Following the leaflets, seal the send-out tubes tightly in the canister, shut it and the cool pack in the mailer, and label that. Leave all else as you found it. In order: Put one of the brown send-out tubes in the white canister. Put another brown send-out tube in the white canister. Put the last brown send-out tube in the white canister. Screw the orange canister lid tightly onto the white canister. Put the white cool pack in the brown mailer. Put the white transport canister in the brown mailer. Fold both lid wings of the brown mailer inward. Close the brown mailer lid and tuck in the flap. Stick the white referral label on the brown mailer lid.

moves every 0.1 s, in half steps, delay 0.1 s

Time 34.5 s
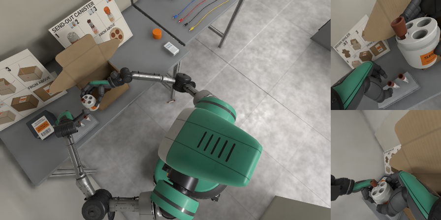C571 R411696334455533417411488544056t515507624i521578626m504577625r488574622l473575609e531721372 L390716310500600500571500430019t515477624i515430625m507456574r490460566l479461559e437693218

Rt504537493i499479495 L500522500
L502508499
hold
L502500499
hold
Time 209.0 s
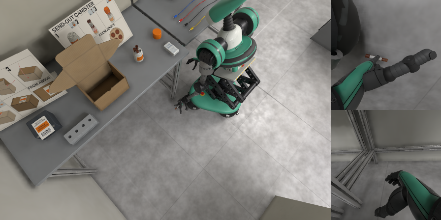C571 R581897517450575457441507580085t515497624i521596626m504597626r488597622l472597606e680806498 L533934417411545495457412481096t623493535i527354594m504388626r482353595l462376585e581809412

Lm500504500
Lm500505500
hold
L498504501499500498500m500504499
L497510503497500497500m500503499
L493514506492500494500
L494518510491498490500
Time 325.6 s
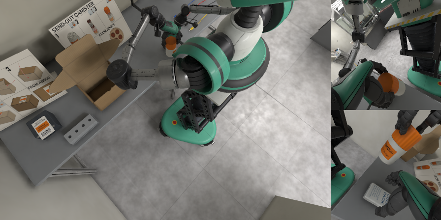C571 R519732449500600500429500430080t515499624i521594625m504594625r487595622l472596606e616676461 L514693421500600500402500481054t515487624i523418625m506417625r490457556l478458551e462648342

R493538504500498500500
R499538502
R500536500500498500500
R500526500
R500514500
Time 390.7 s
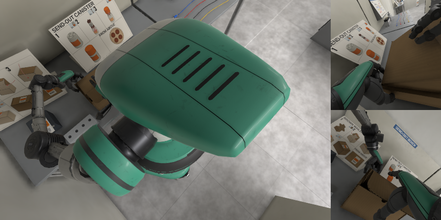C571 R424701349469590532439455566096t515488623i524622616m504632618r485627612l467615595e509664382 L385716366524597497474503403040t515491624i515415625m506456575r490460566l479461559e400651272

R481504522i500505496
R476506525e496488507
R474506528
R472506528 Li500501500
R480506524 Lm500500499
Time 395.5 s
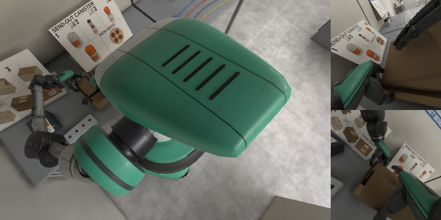C571 R422702351496600505431493572096t515482621i527643597m504653602r482645598l462623585e509661384 L385715366524597497474503403040t515491624i515416625m506456574r490460566l479461559e401650272

R482522519501500502500
R480518520503500503500 Li501500500
R481512522 Lm500501500
R480510520
R484506517
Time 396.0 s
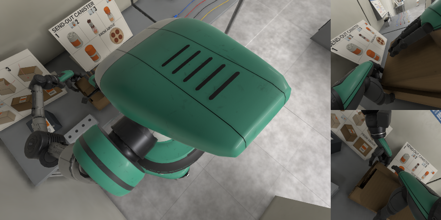C571 R419706355495600506431492572096t515481620i527643597m504653602r482645598l462623585e509662384 L385715366524597497474503403040t515491624i515415625m506456574r490460566l479461559e401650272

Li501501500
hold
hold
R492496508503500505500
R483494515509500510500
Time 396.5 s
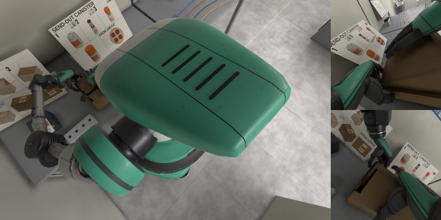C571 R416707358493600507431490572096t514481620i527643597m504653602r482645598l462623585e508662384 L385715366524597497474503403040t515491624i515415625m506457574r490460566l479461559e401650272

R477488523512500513500
R476484525514502513500e491488506 Li501501500
R476480525516502514500
R475478523517500516500
R479476522517500518500
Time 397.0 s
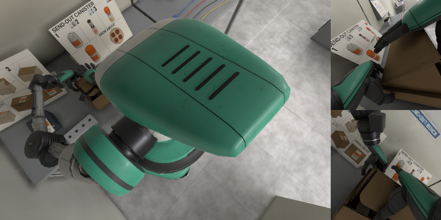C571 R410703364482596519434474570096t513481620i527643597m504653602r482645598l462623585e507659385 L385715366524597497474503403040t515491624i515416625m506457574r490460566l479461559e400651272

R482478519517500518500 Lm500499501
R489488511511500511500
R495494505505500505500
hold
R500500500
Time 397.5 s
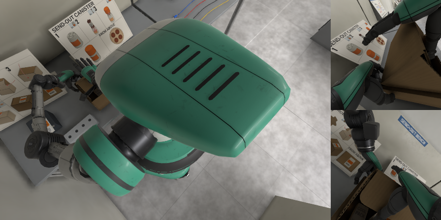C571 R407699367474593527436462567096t514481620i527643597m504653602r482645598l462623585e507659385 L385715366524597497474503403040t515491624i515415625m506456574r490460566l479461559e400651272

hold
Rt495503501i498496505m500488511r502489511l503497504
Ri497496505r503489511l505498503 Lm500500501
Ri497491509m499488511r503489510l504497504
Ri499489510m499487509r501488509l501492508 Li500502501m499501501
Rt498506502i500489509m499487508r499487508l498490509
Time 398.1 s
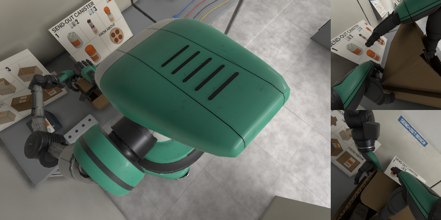C571 R407700367474593527436462567096t510482620i524636604m504640614r485632610l466620589e507659385 L385715366524597497474503403040t515491624i515415625m506456574r490460566l479461559e400651272

Rt495510503i500488509m500486508r499487508l498490508 Li500502500
Rt493514503i499488508m500486507r500486507l501489507
Rt492515502i499487507m500486506r501486506l502490506
Ri499487506m500485505r501486505l503489506
Rt499504501i499486505m500485504r501486504l503489505 Lm501500500
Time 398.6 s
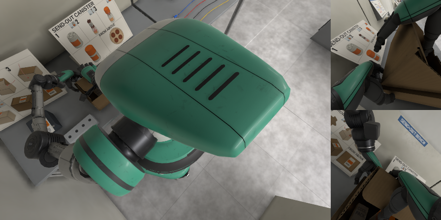C571 R407700367474593527436462567096t503496623i523614619m503614627r485608623l466601603e507659385 L385715366524597497474503403039t515491624i515416625m505457575r490460566l479461559e400650272

Rt501500500i499486504m500485503r501485503l503489504
Rt497497498i499486503m500485502r501487502l503489503 Li501500500
Rt495496497i499486502m500485501r501490501l503488503
Rt498495498i499486502m500486500r501493500l503489502
Rt506494500i500488501m501490499r501495499
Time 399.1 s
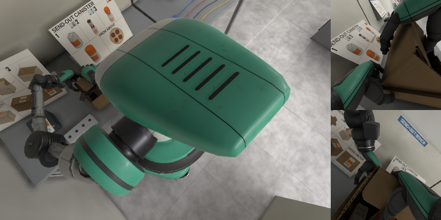C571 R407700367474593527436462567086t500490621i521591624m503590630r487589626l471583609e507659385 L385715366524597497474503403040t515491624i515416625m506457574r490460566l479461559e401651272

Rt512497502i500489501m501493499r500496499 Li500501500
Rt514502503i500492501m500499498r500499498
Rt514503502i500492501m500495498r500496499
Rt511503500i499490500m500494498r500495499 Lm500499500
Rt507504501i499489500m500494498r500494499
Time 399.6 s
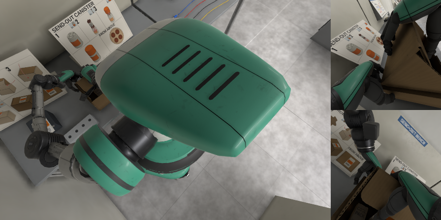C571 R407699367474593527436462567080t516486622i521580626m504582628r487583624l472579609e507659385 L385715366524597497474503403039t515491624i515416625m506457574r490460566l479461559e401651272

Rt502504501m500494497r500496498
Rt497504502m500494498r500497498 Li500499500
Rt494505502m500493497
Rt493505501m500492497
hold
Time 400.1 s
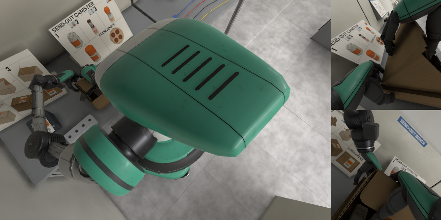C571 R407700367473592527436462567073t514487623i521575626m504575624r487577622l472579609e507659385 L385716366524597497474503403040t515491624i515416625m506456574r490460566l479461559e401651272

hold
Rt497499499m500504502
Rt497501500m501505503
Rt497505501m501505502
Rt497505501m501502501
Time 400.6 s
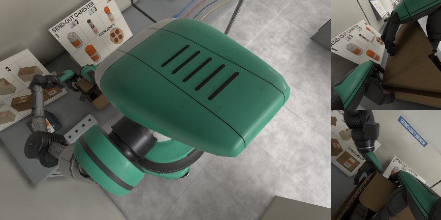C571 R407700367474593527436462567076t511486622i521574626m504578626r487577621l472579609e507659385 L385715366524597497474503403040t515491624i515416625m506456574r490460566l479461559e401651272

Rt496505501m500499499
R503500497t496505501m499498499
R507502494500500500500
R510506491
R510510491499500498500
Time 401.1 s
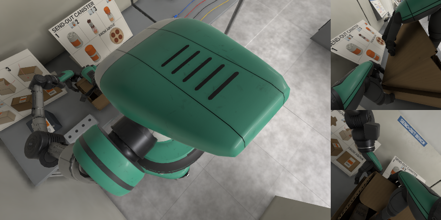C571 R408700366474593527437462567073t508489622i521576626m504577625r487577621l472579609e507659385 L385716366524597497474503403040t515491624i515416625m506456574r490460566l479461559e401651272

R510510491497500497500
R508510492495500495500
R507508494494500493500t499498500m500499500
R505506495492500492500t500501500
R505506495489500491500t500504501
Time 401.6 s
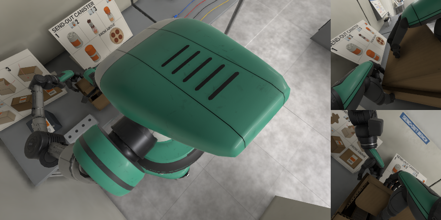C571 R410702364478595524435468569076t507486621i521576626m504577625r487577621l472579609e507661384 L385716366524597497474503403040t515491624i515416625m506456574r490460566l479461559e401651272

R505506495489500491500t500504501
Rt500504501m501497499
Rm501494499
hold
hold
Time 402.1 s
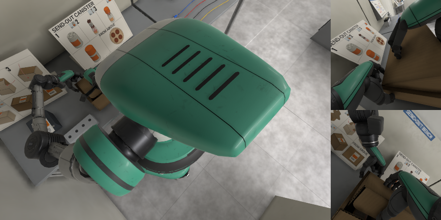C571 R411703364481596520434473570076t507488622i521578626m504579625r487577621l472579609e507661384 L385716366524597497474503403040t515491624i515416625m506456574r490460566l479461559e401651272

hold
hold
R503504497500500500500
R505506497e501496504
R505510497
R505508497497498497500
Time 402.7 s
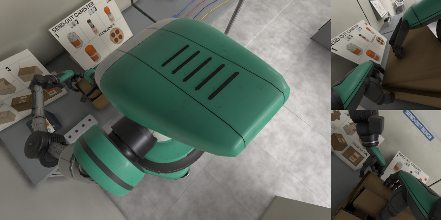C571 R411703363480596521435472570075t507488622i521578626m505579626r487577621l472579609e507660385 L385716366524597497474503403040t515491624i515416625m506456574r490460566l479461559e401651272

R503508497495500495500
R501504498495500495500
hold
hold
R511498489513500511500
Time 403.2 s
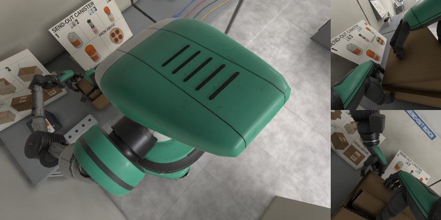C571 R411704363482596519434474570075t507488622i521577626m505580626r487577621l472579609e507660384 L385716366524597497474503403040t515491624i515416625m506456574r490460566l479461559e401651272

R521490478525500524500
R526488472526500526500t499499500m499499500
R522488475515500517500t500501501
R513482486489500491500t500498500e499494504
R507476494466500468500m500501500e490482509
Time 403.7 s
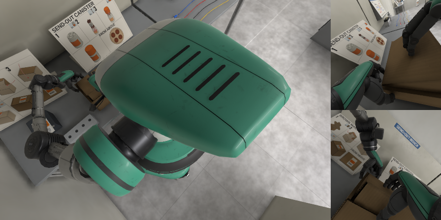C571 R416701358471591530438458566071t507488622i521572626m504576625r487577621l472579609e509662384 L385715366524597497474503403040t515491624i515416625m506456574r490460566l479461559e401651272

R508472492460500461500
R516478481466500468500
R519494478477500477500
R518512481483498484500
R515528486489498491500
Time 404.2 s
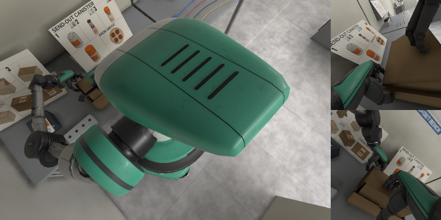C571 R420698354495600505432492573072t507487622i520572626m504576625r487577621l472579609e508661384 L385716366524597497474503403040t515491624i515416625m506456574r490460566l479461559e401651272

R511534489494500493500
R509536494
R507536494
R505530497
R503524497 L498498499
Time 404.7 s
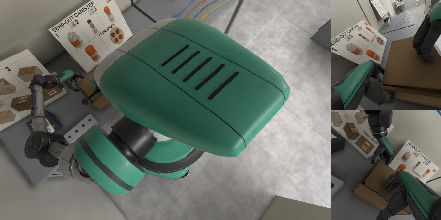C571 R422707352498600503431496573072t507487622i520572626m504576625r487577621l472579609e510664382 L385716366524597497474503403040t515491624i515416625m506456574r490460566l479461559e401651272

R501518498 L486488495
R502514499 L475478492
R500508500 L466474490
L470478489
R502496499e497494505 L481486493
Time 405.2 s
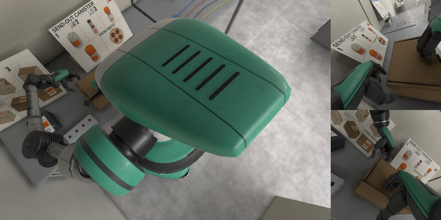C571 R422709352497600503431496573072t507487622i520571626m504576625r487577621l472579609e510665382 L380712364524597497474503403040t515491624i515416625m506456574r490460566l479461559e400649272

R502482499e496490507
R500458500e492486508
R500444500e489484507
R499456498
L500500500
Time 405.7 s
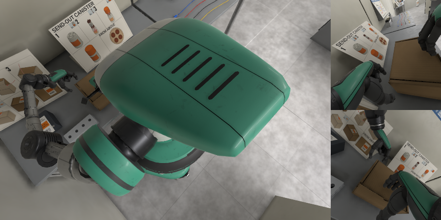C571 R422701351497600503431496573071t507487622i520570626m504576625r487577621l472579609e508662384 L379710363524597497474503403040t515491624i515416625m506456574r490460566l479461559e399648272

hold
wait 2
Lt500501500i500499500m500501501
Lt500505501i501494501m499500512r500501505l500500501
Lt500513501i503486501m498486535r499499524l501503514
Lt500517499i505485500m498463546r496473549l499491538
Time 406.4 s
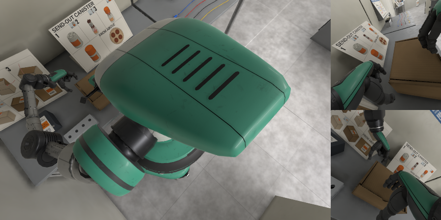C571 R422700351498600503431496573071t507487622i520570626m504576625r487577621l472579609e508662384 L379711364524597497474503403045t515494625i516411626m506457582r490461570l479461560e399648273

Lt500515498i505487498m499443536r497442548l493459546
Li503493498m500451515r499442528l491438528
Lm500476502r501465507l494449506
Lm500490499r501485498l499472493
Lt500501500r500491498l501490495
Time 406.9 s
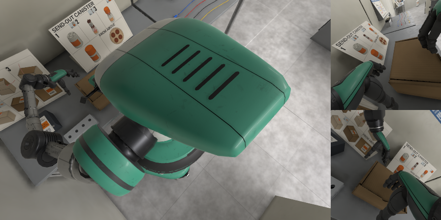C571 R422700351498600503431496573071t507487622i520570626m504576625r487577621l472579609e508662384 L379711364524597497474503403096t515511623i521396625m504397626r488401623l471402606e399648273

Ll500495497
hold
Rt508507503i501502500m500498500r500498500l500498500 Lt500498501i500501501m500501500r500502500l500503501
R501498510498490501500t508512503m500496500r500496500l500495500 L492494492504498501500t500493502i500507501m500507500r500508500l500508504
R502496524498476501500t507516502l500496500 L480488480513494503500t500489501i500512500m500512500r500513500l500511505e490498455
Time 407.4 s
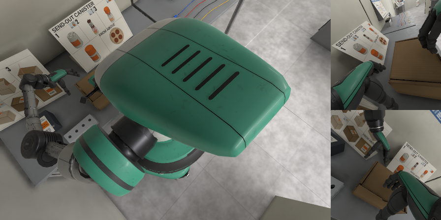C571 R422700352498600502430497571065t513493624i521572626m504575625r487575622l472577609e509661384 L378710363524597498474504403096t515510624i521399625m504396625r488397621l473404607e399648272

R503494541498462499500t502512500 L462480460526488505500t500487501i500512500m500512500r500512500l500512503e486502419
R501494549498450499500t501509500 L449476443535480507500t500490500i500510500m500512500r500513500l500512501
R501492556496444499500t500510500 L440476425542474509500i500511500m500512500r500513500l500511500
R501492556496442499500t500512500 L437480413544468511500t500496499i500511500m500512500r500512500l500510500
R501492558496442499500t500512500 L438490401542464511500t500492500i500511500m500512500r500512500l500510500
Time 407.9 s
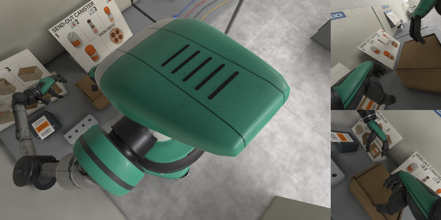C571 R422699364499600499407499537046t515512625i521572626m504573625r487573622l472575609e522655395 L366705350514594530490531405063t515496625i521418626m504416625r488419621l473422609e399650245

R501492558494442500500t500503500i500498500m500499500 L444498391540462512500t500490500i500512500m500512500r500512500l500504500
R501492556494446500500t501510498i499494498m500497499 L456508390537462513500t500491500i500507500m500512500r500505500l500503500e547504384
R501492551496452499500t500504500i499500500m501500500 L469514392530464513500t500491500i500506500m500505500r500505500
R500494548496456499500i500503500m500501500 L478518396526464512500t500489500m500504500
R500494546496456499500i500504501 L487518398524464512500t500495499i500504499m500502499
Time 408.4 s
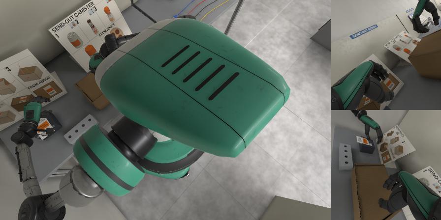C571 R423697377501600495400501493035t515522624i521571625m504572625r487573622l472575609e528647401 L355705325490582557513557419036t515481625i521431626m504430625r488430621l473429610e411653218

R500494546496456499500 L494518400524464512500i500501500m500501500
R500492548498454499500 L498516399524462512500t500498500i500501500e625574456
R500494552498450499500 L502514394526458514500t501487498i500505499m500503500e656594481
R499492556498446499500 L507514397527452516500t500498500i501500500m500501500e674602515
R499492556496444499500 L511516410525448514500t500499500i500498500e674598553
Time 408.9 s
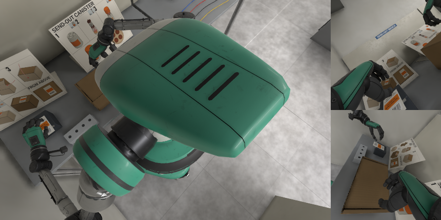C571 R423696388505600493410501457036t515521625i521573626m504572625r487573622l472575609e525645402 L354708303464568565527574438023t515472624i521435625m504433625r488431621l473429610e435666209

R500492548496450499500 L509516435525448514500e657588592
R501496535498464501500 L506522459524448512500e632576622
R499498521500478500500 L502526483522452511500t500501500e598558631
R499500511500490500500 L498530501517460508500e562538622
L496524507510472506500
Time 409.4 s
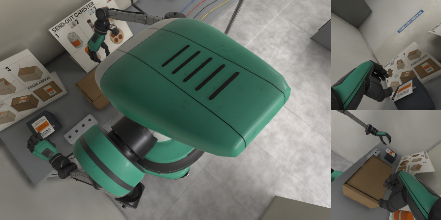C571 R423695397507599492428500430036t515521625i521573626m504572625r487573622l472575609e514643399 L354712291431549553539587471028t515475624i521431625m504432625r488431621l473429610e472687236

L498514507
hold
hold
hold
L504520501
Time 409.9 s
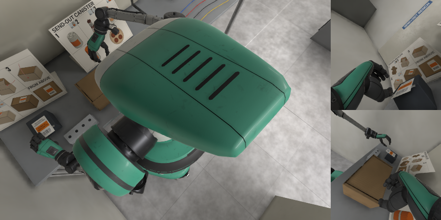C571 R423695396507599492428500430036t515521625i521573626m504572625r487573622l472575609e514642399 L353714292427547550539588474028t515475624i521431625m504432625r488431621l473429610e474688242

L507540502500498500500e497504513
L505556505e492504515
L502554508500496500500e484504510
L490540517e478504518
L482524524e474506528
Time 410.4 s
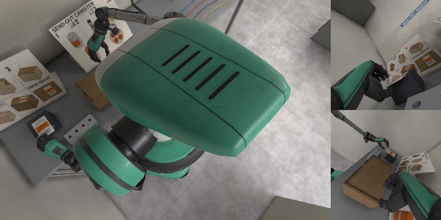C571 R423695397507599492428500431036t515521625i521573626m504572625r487573622l472575609e514642399 L354725293426547548540588475028t515475624i521431625m504432625r488431621l473429610e471689246

L475508530
L476502527
L486500518
L495500505
hold
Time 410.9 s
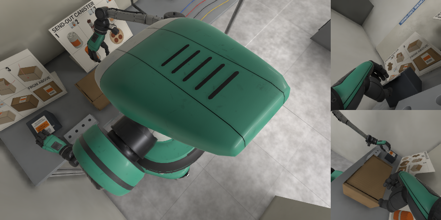C571 R423695397507599492428500431036t515521625i521573626m504572625r487573622l472575609e514642399 L349726299426547548540588475028t515475624i521431625m504432625r488431621l473429610e466690250

hold
hold
Lt500496500i500504500m500505500r500505500l500505500
hold
Lt500496500i500504500m500505500r500505500l500505500
Lt500496500i500504500m500505500r500505500l500506500
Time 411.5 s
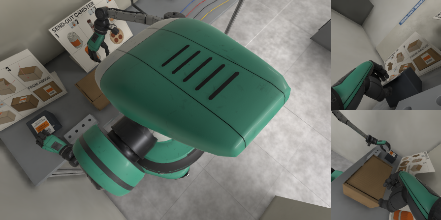C571 R423695397507599492428500431036t515521625i521573626m504572625r487573622l472575609e514642399 L349726298426547548540588475021t515472624i521435625m504436625r488435621l473433610e466690250

Li500504500m500505500r500505500l500506500
Lt500497500i500505500m500505500r500505500l500506500
Lt500496500i500505500m500505500r500505500l500506500
Li500505500m500505500r500505500l500506500
Lt500496500i500505500m500501500r500505500l500506500
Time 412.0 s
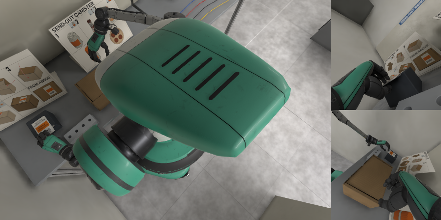C571 R423695397507599492428500431036t515521625i521573626m504572625r487573622l472575609e514642399 L349726298426547548540588475009t515467624i521442625m504443626r488443622l472442610e466690250

Lt500496500i500505500r500505500
Lt500496500i500505500
Lt500496500i500500499r500501500
Lt500496500
Lt500495498i500506498m500502499r500502499l500502500
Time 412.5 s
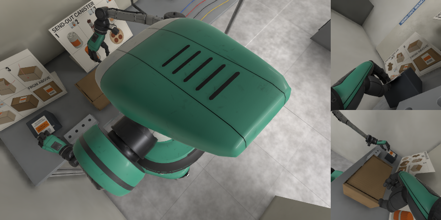C571 R423695397507599492428500431036t515521625i521573626m504572625r487573622l472575609e514643399 L349726298426547548540588475003t515462625i521445626m504444626r488447622l472447610e466690250

Lt501489496i500510498m500504498r500503498
Lt502485493i499513496m500506497r500504498
L499492502
L495474505t501486495
L494452508i499510496m500503499
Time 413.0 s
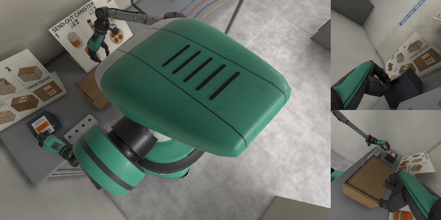C571 R423695397507599492428500431036t515521625i521573626m504572625r487573622l472575609e514643399 L349725299426547548540588475000t515460623i521448625m504446624r487447622l472449610e467690250

L491434511i499508497
L492426510t502487495i499509496m500503499l500501500e505496472
L491422511e499496467
L492426508
L492430508503504503500
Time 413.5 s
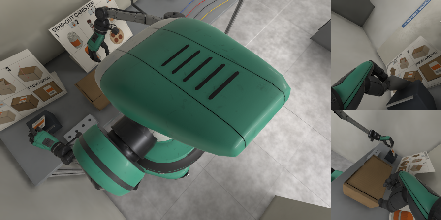C571 R423695397507599492428500431036t515521625i521573626m504572625r487573622l472575609e514643399 L347708301426547548540588475000t515458623i520448625m504446625r488450620l472450610e468689243

L495444505505512509500
L499460504509522518500
L509472504512532528500
L522470506513540534500e460494482
L534464511511546532500
